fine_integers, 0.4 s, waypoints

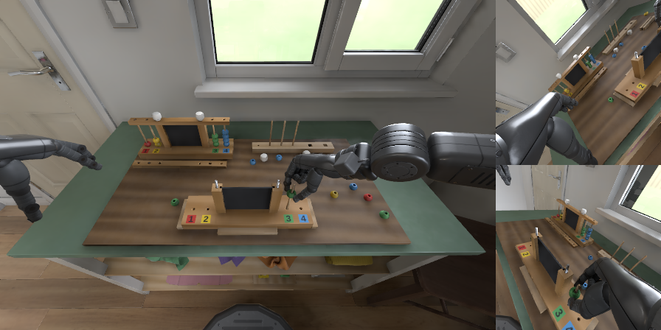R 416 -110 123, -17 32 -93, 86 51 2, 10, tips 16 27 125, 16 60 126, 6 44 67, -10 42 60, -22 41 54. L 355 333 223, 0 0 -100, -97 26 0, 96, tips 15 12 123, 21 -106 124, 4 -106 125, -13 -107 122, -28 -104 102. Base. Head 0 37. Camera 159 1 486, 69 0 -72, 0 -100 0
41632,-10964,12267,-13970,-24484,-2850,1021,1570,2674,12486,1591,6012,12589,597,4378,6727,-972,4180,5997,-2176,4056,5423,35483,33325,22258,-19156,24890,29,9600,1509,1198,12309,2108,-10567,12423,399,-10621,12529,-1253,-10687,12155,-2814,-10439,10221,0,0,0,-9,6472

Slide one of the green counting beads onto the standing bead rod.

41659,-11006,6716,-13981,-24490,-2867,0,1633,3198,12378,1657,5489,12442,586,4382,6743,-979,4190,5952,-2100,4052,5383,35489,33321,22291,-19158,24895,28,9600,1509,1197,12309,2108,-10567,12423,399,-10621,12529,-1253,-10687,12155,-2814,-10439,10221,9,-8,0,-14,6474
